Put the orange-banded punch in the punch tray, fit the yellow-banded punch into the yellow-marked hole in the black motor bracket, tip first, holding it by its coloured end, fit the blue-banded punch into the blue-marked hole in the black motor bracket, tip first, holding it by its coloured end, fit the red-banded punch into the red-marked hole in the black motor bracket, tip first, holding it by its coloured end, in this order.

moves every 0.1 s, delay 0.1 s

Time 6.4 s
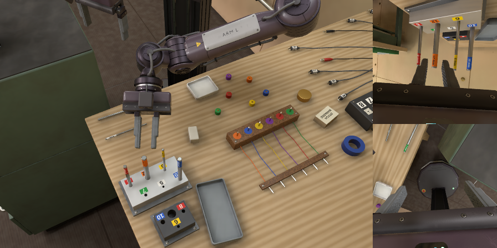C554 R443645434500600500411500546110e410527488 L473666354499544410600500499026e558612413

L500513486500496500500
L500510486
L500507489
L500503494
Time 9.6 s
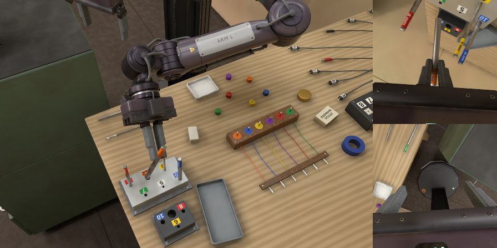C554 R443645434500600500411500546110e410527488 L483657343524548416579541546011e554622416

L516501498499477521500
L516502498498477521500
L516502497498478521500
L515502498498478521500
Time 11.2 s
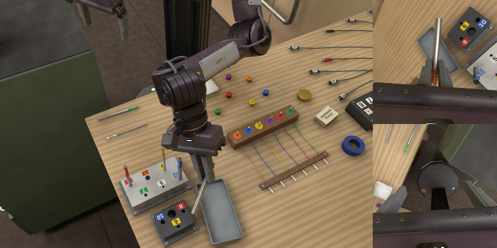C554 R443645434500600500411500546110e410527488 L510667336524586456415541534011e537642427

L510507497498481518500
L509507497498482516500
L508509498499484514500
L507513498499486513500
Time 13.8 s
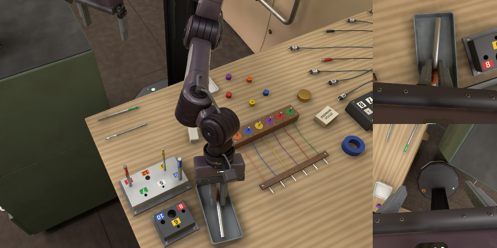C554 R443645434500600500411500546110e410527488 L517693332504591460400500491011e507650439

hold
L499498501500500500515
hold
hold
hold
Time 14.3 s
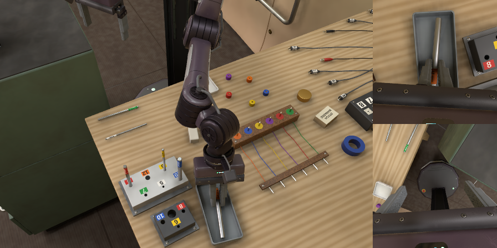C554 R443645434500600500411500546110e410527488 L517693332504591460400500491011e507650439

hold
hold
hold
hold
hold
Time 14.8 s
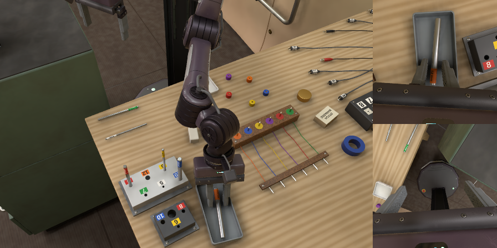C554 R443645434500600500411500546110e410527488 L517693332504591460400500491026e507650439

hold
hold
L500499502
L500500502
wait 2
L500492502
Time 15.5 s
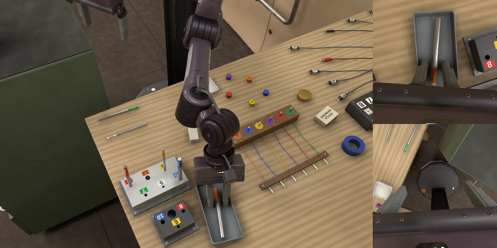C554 R443645434500600500411500546110e410527488 L517693332504591460400500491026e507650439

L500484501
L500474501
L498467501
L494472501500502500500
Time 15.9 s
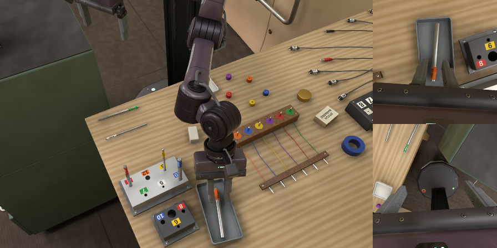C554 R443645434500600500411500546110e410527488 L517685332504591459400500491026e510649438

L489480501500504500497
L479482502499508500500
L470480504498512501500
L461476510498516501500
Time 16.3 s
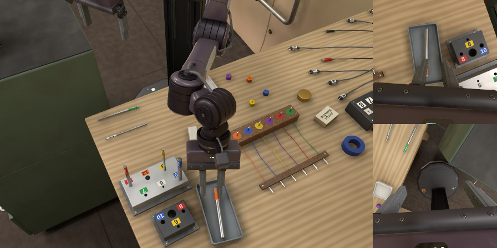C554 R443645434500600500411500546110e410527488 L510676333500591458400500500026e514648434

L455471516498519501500
L457469523497521500497
L462470529497520500500
L470475529498517501500
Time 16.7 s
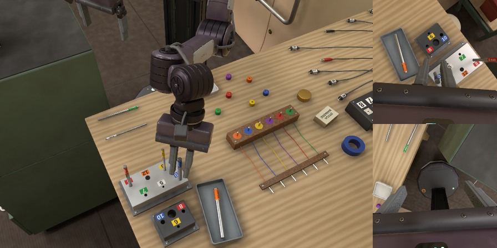C554 R443645434500600500411500546110e410527488 L491664340487589457404500529020e517649435

L479482525499513501500
L487491518500509501500
L492500512500505500500
L496513506
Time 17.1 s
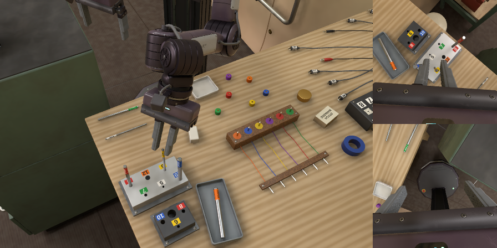C554 R443645434500600500411500546110e410527487 L483658349479588458411500545020e521651437

L499524503500501500500
L499526502
L499521502
L500516502
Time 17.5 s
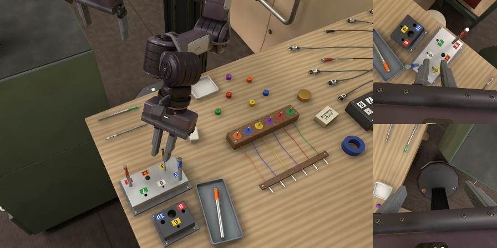C554 R443645434500600500411500546110e410527487 L482668350478589459411500546020e515654444

L500511501
L500505501
hold
hold
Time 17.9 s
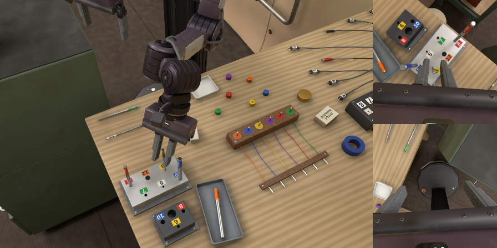C554 R443645434500600500411500546110e410527487 L482672350479589459411500546020e510655448

L501499501
L501499501500500500480
hold
hold
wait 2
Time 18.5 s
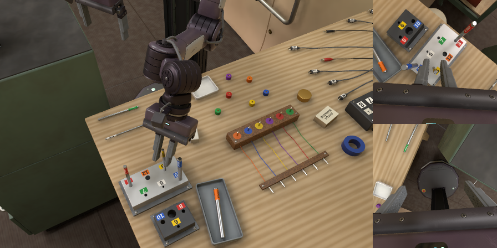C554 R443645434500600500411500546110e410527487 L482672350478589459411500546020e510655448

hold
hold
hold
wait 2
L500495502
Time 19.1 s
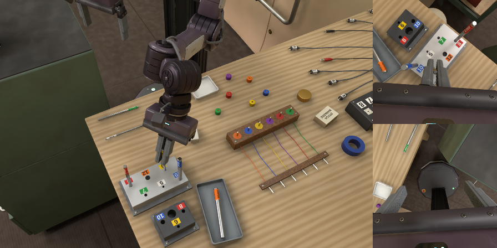C554 R443645434500600500411500546110e410527487 L482672350478589459411500546005e510655448

L500490502
L500486501
L500483501
L500480501
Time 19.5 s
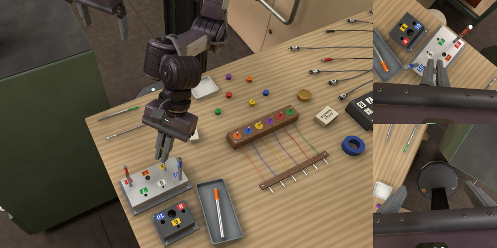C554 R443645434500600500411500546110e410527487 L482668350479589459411500546005e513655446

L500479501e512493483
L501480497e508491482
L503481490e501490482
L506487478e487488483
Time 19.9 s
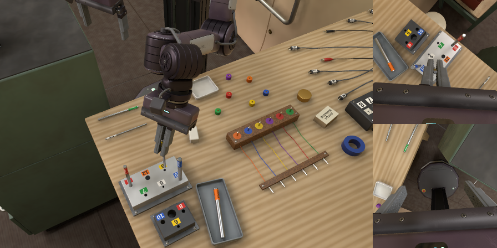C554 R443645434500600500411500546110e410527487 L483660348479589459411500546005e519652439

L508494467e474484483
L510499458
L512500454
L512500455
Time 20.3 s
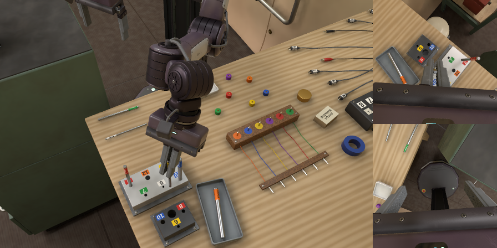C554 R443645434500600500411500546110e410527488 L487658332478589460411499546005e511645431

L511501459
L508505469
L504509480
L501510491
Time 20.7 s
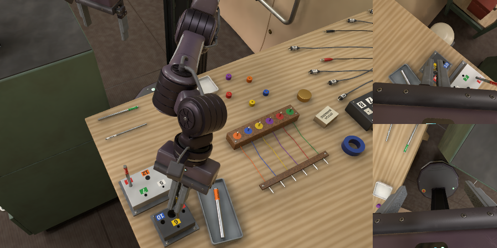C554 R443645434500600500411500546110e410527488 L492660315478589460411499546005e503633422

L500509498
hold
hold
L500499502
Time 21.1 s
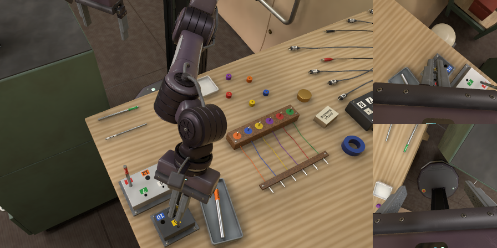C554 R443645434500600500411500546110e410527488 L492664314478589459411500546005e501632421

hold
hold
L500501502501500500500
L499503502
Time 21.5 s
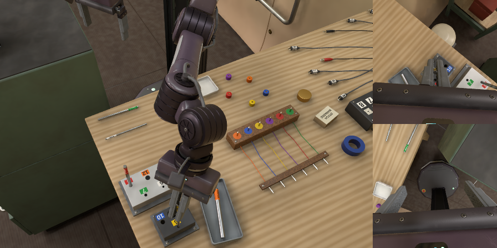C554 R443645434500600500411500546110e410527488 L492664314478589459411500546005e501632422

L500503502
L500504502
L500504502
L499504502
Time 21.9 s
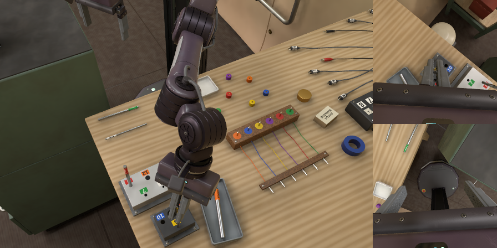C554 R443645434500600500411500546110e410527488 L492666314478589460411499546005e501632422

L499504502500500499500
L500505502
L500504502
L500504502
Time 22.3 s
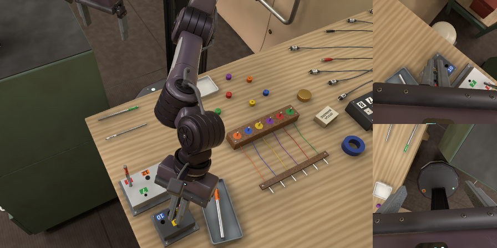C554 R443645434500600500411500546110e410527488 L492669314479589460411500546005e501632422

L500504502
L500504502
L500504502
L500504501
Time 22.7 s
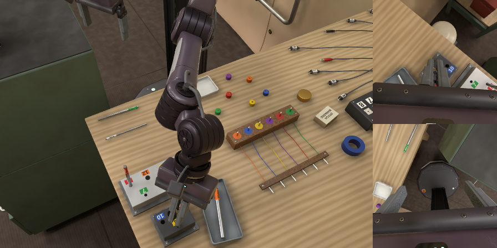C554 R443645434500600500411500546110e410527488 L492671314479589460411500546005e501633423

L500503501
hold
hold
hold
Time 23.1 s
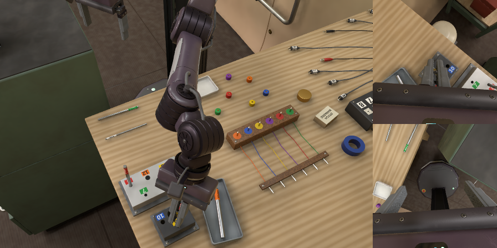C554 R443645434500600500411500546110e410527488 L492672314479589460411500546005e500633423

hold
L500500502500500500515
hold
hold
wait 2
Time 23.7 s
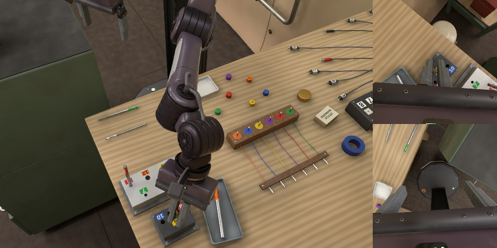C554 R443645434500600500411500546110e410527488 L492673314479589460411500546016e500633423

L500498501
hold
hold
hold
L500492502
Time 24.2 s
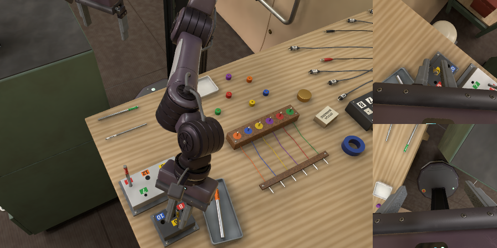C554 R443645434500600500411500546110e410527488 L492673314479589460411500546020e500633423

L500484502
L500473502
L500466503
L500468508500503500500
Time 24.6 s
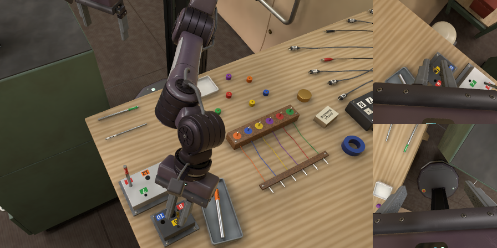C554 R443645434500600500411500546110e410527488 L492666314479589460411500546020e501632422

L500477516501507499500
L499489529502513498500
L499495540503519498503
L499499548503523498500
